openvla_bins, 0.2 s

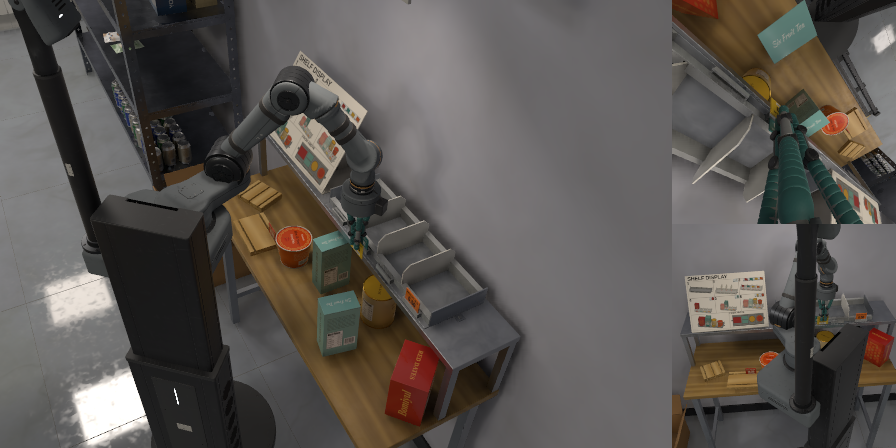R 57 51 1695, -4 73 68, -87 30 -38, 7. Base. Camera 1512, 4 -73 -68

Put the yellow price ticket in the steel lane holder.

158 141 108 128 128 128 0 128 128 128
